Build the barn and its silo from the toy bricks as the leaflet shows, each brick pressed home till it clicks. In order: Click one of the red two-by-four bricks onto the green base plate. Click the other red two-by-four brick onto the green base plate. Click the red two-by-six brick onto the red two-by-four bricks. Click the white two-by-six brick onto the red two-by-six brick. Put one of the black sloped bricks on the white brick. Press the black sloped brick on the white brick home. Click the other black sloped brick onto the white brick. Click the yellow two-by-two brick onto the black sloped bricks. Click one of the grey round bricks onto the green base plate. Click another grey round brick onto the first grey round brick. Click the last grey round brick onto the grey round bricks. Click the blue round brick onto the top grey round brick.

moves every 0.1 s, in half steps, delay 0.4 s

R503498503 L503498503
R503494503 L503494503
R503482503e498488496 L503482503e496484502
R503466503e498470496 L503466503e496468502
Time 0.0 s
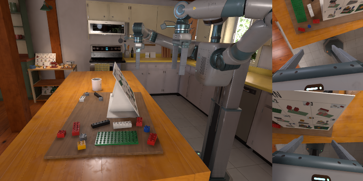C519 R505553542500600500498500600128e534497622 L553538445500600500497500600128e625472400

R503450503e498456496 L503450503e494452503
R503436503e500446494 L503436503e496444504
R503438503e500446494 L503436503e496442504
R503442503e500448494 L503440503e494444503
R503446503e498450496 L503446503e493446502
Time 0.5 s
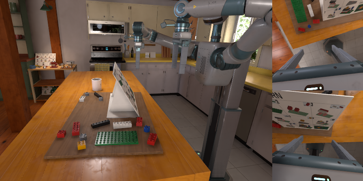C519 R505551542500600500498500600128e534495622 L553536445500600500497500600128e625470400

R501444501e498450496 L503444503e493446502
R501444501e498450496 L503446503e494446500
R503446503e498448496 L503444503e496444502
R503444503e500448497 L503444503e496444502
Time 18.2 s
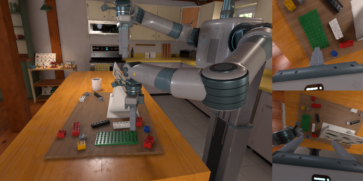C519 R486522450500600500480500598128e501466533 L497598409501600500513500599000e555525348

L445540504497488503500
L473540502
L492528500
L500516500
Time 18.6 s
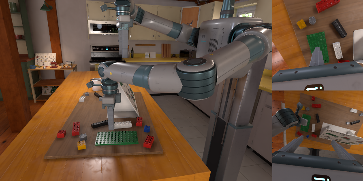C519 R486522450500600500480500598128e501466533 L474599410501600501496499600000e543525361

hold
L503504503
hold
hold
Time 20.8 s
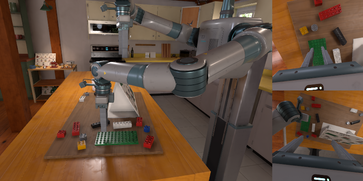C519 R486522451500600500480500598128e501466533 L469597409499600500493500600047e542524363

L649512483500534497500e578502430
L632524486500530497500e571508443
L611532488500524497500e561514458
L578536493500518497500e543518474
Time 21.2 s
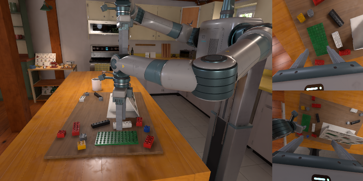C519 R486522450500600500480500598128e501466533 L491591407499600500510500599082e553521348

L548538495e525518488
L524528500500506497500
L511518502
L506506503
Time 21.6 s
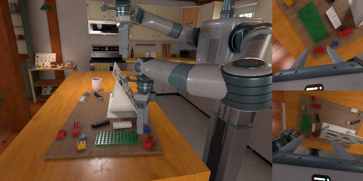C519 R486522450500600500480500598128e501466533 L513594404499600500528501596082e566522338

hold
hold
hold
hold
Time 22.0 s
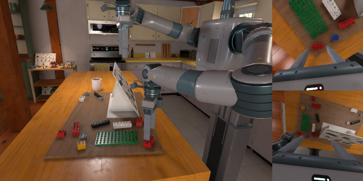C519 R486522450500600500480500598128e501466533 L519599403500600500533500594082e570524336

hold
hold
hold
L502498504
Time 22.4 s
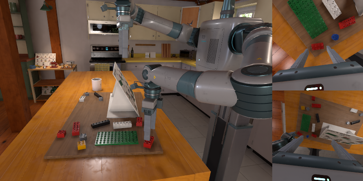C519 R486522450500600500480500598128e501466533 L519600403500600500533500594082e570525336

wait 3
L500514503
L499530504
L499544504
L500548506501502501500
L500542503
L503532503
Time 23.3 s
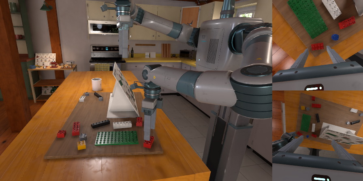C519 R486522450500600500480500598128e501466533 L519600403500600500533500594082e570525336

L503518503
L503508503500500500460
L501500501500500500460
L501498501500500500460
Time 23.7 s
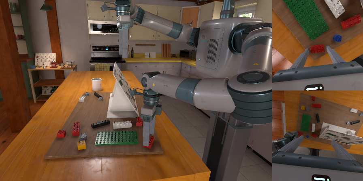C519 R486522450500600500480500598128e501466533 L519608403500600500533500594082e570529337

L501498501499500501490
L501498501499500501490
L503498503500500500490
L500494503
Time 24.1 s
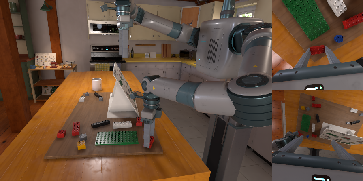C519 R486522450500600500480500598128e501466533 L519611403500600501534499594063e571530337

L496476504500498500500
L485454505500494500500
L451440509500486500500
L414440513499480499500
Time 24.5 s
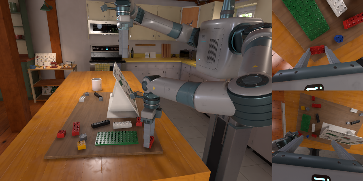C519 R486522450500600500480500598128e501466533 L519611403500600500534500594063e571530337

L383450517499472499500e422478556
L368464522499468501500e412480569
L359476523499466501500
L359486523499466501500
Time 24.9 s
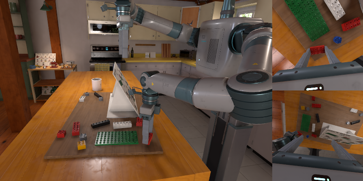C519 R486522450500600500480500598128e501466533 L516605404500600501531500595063e569528338

L364496521500468503500
L373508519499470504500
L396524515499476504500
L421534512499482504500
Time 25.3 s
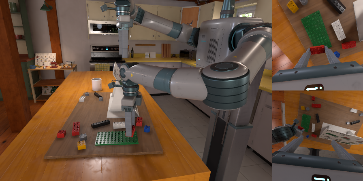C519 R486522450500600500480500598128e501466533 L495599406501600500514500599063e555525348

L452540508499488504500
L476538502
L493528502
L500516500
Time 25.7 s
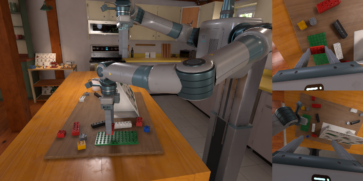C519 R486522450500600500480500598128e501466533 L473600409501600501496499600063e543525362

L501506501500500500500
hold
L503500503
hold
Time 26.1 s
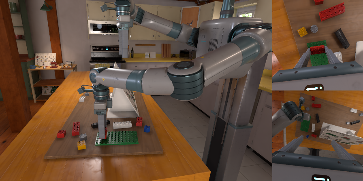C519 R486522450500600500480500598128e501466533 L466606410500600500491500600063e540528368

hold
hold
hold
hold
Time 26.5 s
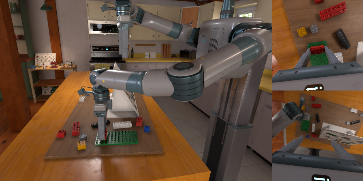C519 R486522450500600500480500598128e501466533 L466607410500600500491500600063e540529368

hold
L503496500
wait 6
L501500501500498500500
hold
L501502501
hold
L501500501
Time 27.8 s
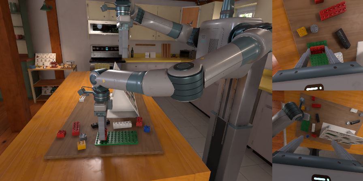C519 R486522450500600500480500598128e501466533 L466607410500600500491500600063e540529368

L501502501
L501504501
L503506503
L503512503
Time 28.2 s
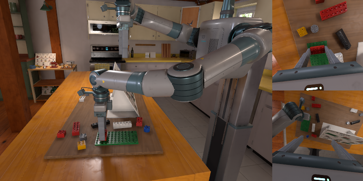C519 R486522450500600500480500598128e501466533 L466608410500600500490500600063e540529368

L503522503
L503528503
L504532501
L504534501
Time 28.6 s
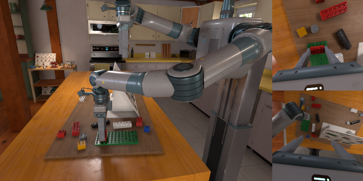C519 R486522450500600500480500598128e501466533 L466608410500600500490500600063e540529368

L504526501
L504516501e499502504
L504504501
L504502501
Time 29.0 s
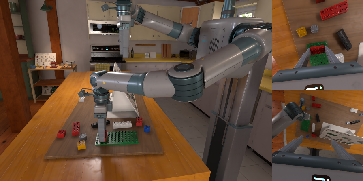C519 R486522451500600500480500598128e501466533 L466609410499600500490500600063e540530369

hold
hold
hold
R511520502500502500494 L504500501500500500515
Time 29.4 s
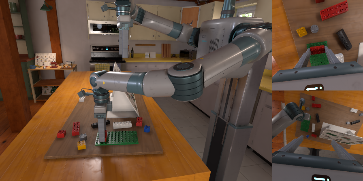C519 R486522450500600500480500598128e501466533 L466609410500600500490500600063e540530369

R520548499500504500483
R530586497500506500500 L503496503
R539614496500510500488 L501490501
R545632495500512500500 L503472503
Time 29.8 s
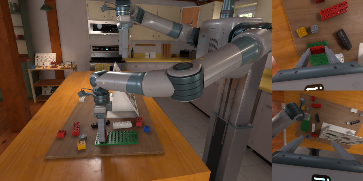C519 R486522450500600500480500598126e501466533 L466609410500600500490500600064e540529368

R548640495500514500489 L504452498
R549642494500516500500e488574492 L505426483
R549642494497516500494 L510412460
R549642494497516500500 L517412423
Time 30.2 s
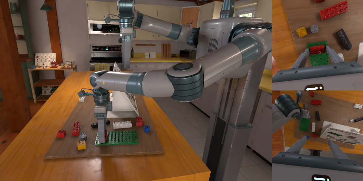C519 R490537450500600500484500599099e499472534 L466609410500600500490500600078e540529368

R549640494499516499500 L524422391e533454435
R546640494500514500500 L527438367
R544634494500514500500 L528448357
R538622494500512500500 L530460356
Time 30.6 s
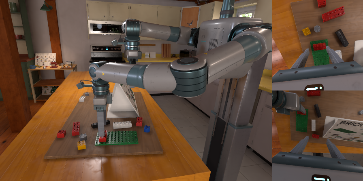C519 R498561449500600500493500600082e497485533 L467597406499600500490500600078e541525365

R531606499500510500500 L528468360
R521582501 L526484374
R514558502499504501500 L524500391e533494468
R509536502 L518516421e520500481
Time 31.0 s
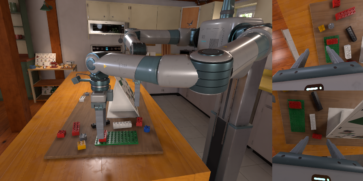C519 R505584447500600501502499600082e496499530 L471587384499600500490500600078e549518352

R504518501 L511526450
R503508503 L508524477
hold
L503502500
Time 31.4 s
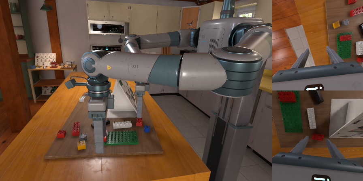C519 R509598447500600501506499600082e497509528 L475585363500600501490499600078e558515343

hold
hold
hold
hold
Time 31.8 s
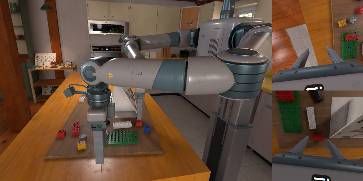C519 R509600447500600500506500600082e497511528 L476589358500600500490500600078e560516341

R502496504
R503496506 L502496504
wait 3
L500498503
hold
R501506501
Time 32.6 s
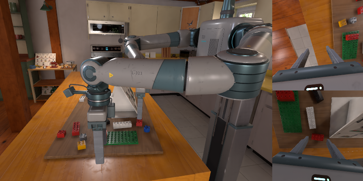C519 R509600447500600500506500600082e497510528 L476589358500600500490500600078e560516341

R501522501
R501538501
R500548503
R500546503
R500538503
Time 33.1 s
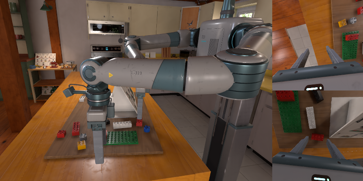C519 R509600447500600500506500600082e497511528 L476589358500600500490500600078e560516341

R501524501
hold
R503504503499500501460
R503500503500500500460
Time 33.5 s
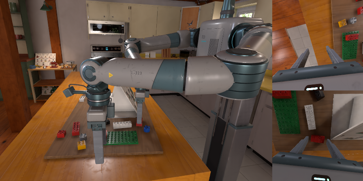C519 R509607447500600500506500600082e498515528 L476589358500600500490500600078e560516341

R503500503500500500460
R501500501500500500490
R501500501500500500490
R503498503500500500490
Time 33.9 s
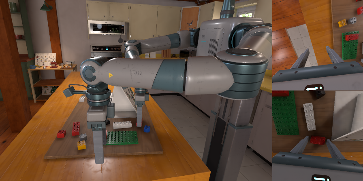C519 R509610447500600500506500600070e498517527 L476589358500600500490500600078e560516341

R500486500
R496462496
R479442473500496500500
R455436440500492500500
R434444409500488500500
R419460390499488501500
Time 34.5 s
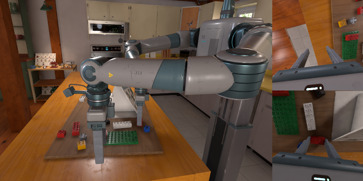C519 R509610447500600500506500600063e498517527 L476589358500600500490500600078e560516341

R415476383499486501500
R413490385499486501500
R422506398497488503500
R437524418497490503500
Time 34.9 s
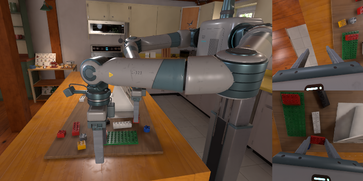C519 R503601439500600501502499600063e499512520 L476589358500600500490500600078e560516341

R457538444
R475542468499496504500
R488536489
R497524500
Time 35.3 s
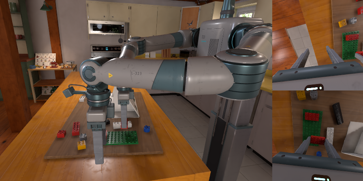C519 R488599419501600501494499600063e505512500 L476589358500600500490500600078e560516341

hold
R502504504
hold
hold
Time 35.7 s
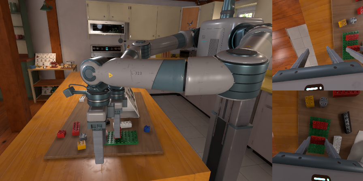C519 R482605411500600500491500600063e510517489 L476589358500600500490500600078e560516341

hold
R503498503
hold
hold
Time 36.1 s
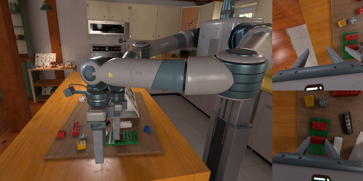C519 R482607411500600500491500600063e511518489 L476589358500600500490500600078e560516341

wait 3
R502498504500498500500
hold
R503500506
R503500506499498499500
hold
R502500504
R503502503
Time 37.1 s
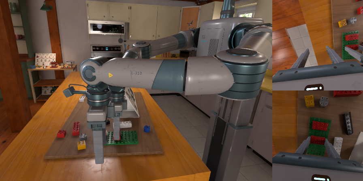C519 R482607411500600500491500600063e511519489 L476589358500600500490500600078e560516341

R503506503
R503514503
R503522503
R503528503
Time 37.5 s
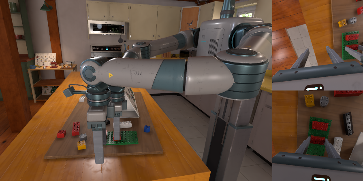C519 R482608411500600500490500599063e511519489 L476589358500600500490500600078e560516341

R503532503
R503530503500500500500
R503526503
R503516503
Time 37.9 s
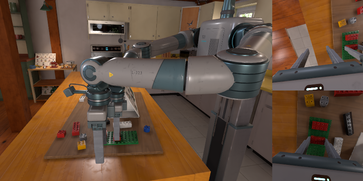C519 R482608411500600500490500599063e511519489 L476588358500600500490500600078e560516341

R503504503
R503502503
hold
hold
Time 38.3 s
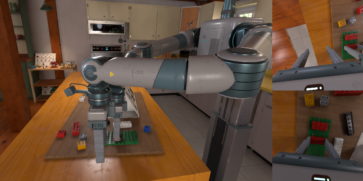C519 R482609411500600500490500599063e512520488 L476588358500600500490500600078e560516341

hold
hold
hold
R504500504500500500515
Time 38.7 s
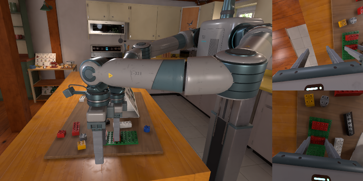C519 R482609411500600500490500599063e511520489 L476589358500600500490500600078e560516341

L503498503
R503494503
R502488504
R502470504
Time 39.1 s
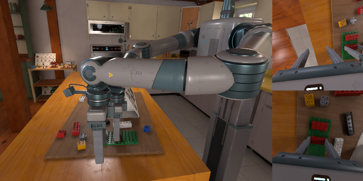C519 R482609411500600500490500599068e511520489 L476589358500600500490500600078e560516341

R505452507 L500496506500500500505
R516428518 L488498525500498500500
R534414534 L471498549500496503510
R559416557 L449500581497496506500
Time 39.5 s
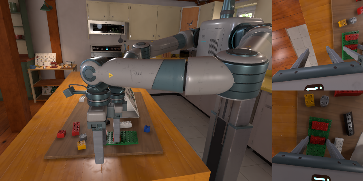C519 R482609411500600500490500599078e511520489 L476589358500600500490500600078e560516341

R581428580 L434500607498494509509
R599444597 L423500625498492511500e425506581
R609454606 L417500631498490514509
R613462607 L413500632498490514500
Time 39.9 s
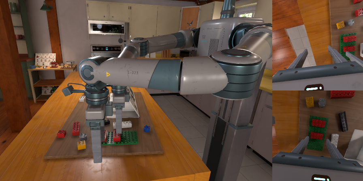C519 R485597414499600500490500599078e507513494 L473589362499600500489499599091e558516343

R616468607 L413502632498490517504
R616472607e485476581 L412502634498490517500
R612480606e489480574 L413502632498488517500
R602492596 L416504632496488516500
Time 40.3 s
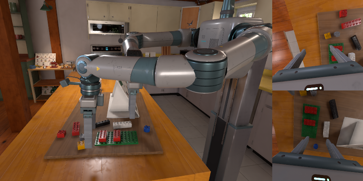C519 R500588429498600499490501599078e500505511 L459589382493600499484500599109e547517354

R588506584 L419510629496490516500
R568522562 L427522615496492513500
R544532541 L439532596498494511500
R525528520 L457536567498496509500
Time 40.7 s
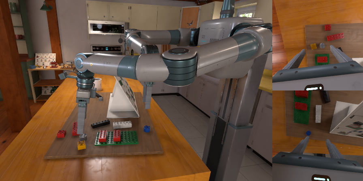C519 R519583446498600499490501599078e497500526 L444590404485599497478500597113e535519372

L476538541
R507506501501500499500 L489528517499498504500
R506500500 L497518506
hold
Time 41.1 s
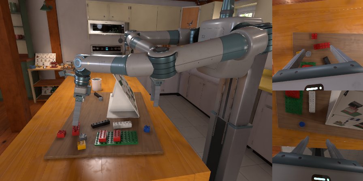C519 R529587457499600499490501599078e496502532 L432594422479598494473500596113e526520394

hold
L504498501
hold
hold
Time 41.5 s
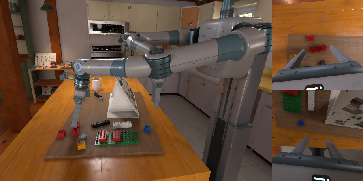C519 R530589457500600500490500599078e496503532 L429599426477597493472500596113e525522403

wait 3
R501498499 L507498498
hold
hold
R503500500
hold
